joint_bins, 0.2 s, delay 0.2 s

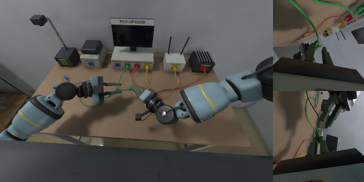R joints 114 21 -130 116 -30 -60 -168, 499 34 91, 72 66 -21, -9 39 92, 11. L joints 46 43 -32 113 93 -42 -88, 486 104 103, 33 -90 -30, 78 8 62, 25. Torso joints 402. Base. Head 3 55. Camera 187 4 516, 57 3 -82, 5 -100 0

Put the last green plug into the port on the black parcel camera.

128 128 128 127 128 128 128 0 128 129 128 128 131 130 163 57 128 128 128 128 128 128
